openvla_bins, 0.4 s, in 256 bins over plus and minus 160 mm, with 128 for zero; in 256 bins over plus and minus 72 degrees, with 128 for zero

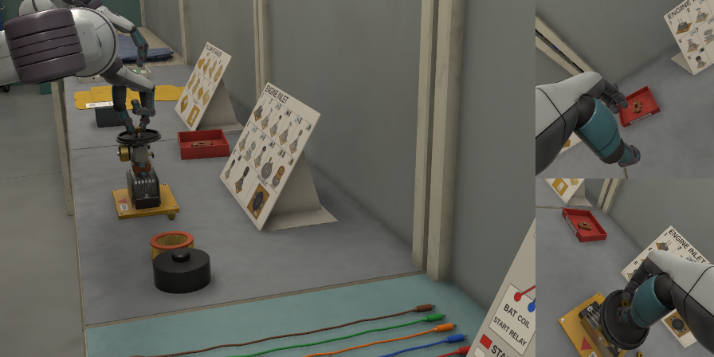R -332 -133 1791, 2 95 32, 75 -23 62, 2, tips 21 42 152, 24 76 154, 8 54 84. L -437 -352 2128, 2 95 32, -96 10 -24, 80, tips 21 -8 153, 34 -108 155, 9 -108 154. Base. Camera 628, -3 -95 -31

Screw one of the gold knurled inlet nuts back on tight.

128 127 128 130 198 151 0 129 129 128 128 128 128 128 128 126 128 128 128 128 128 128 170 128 128 128 128 128 128 128 128 128 128 128 128
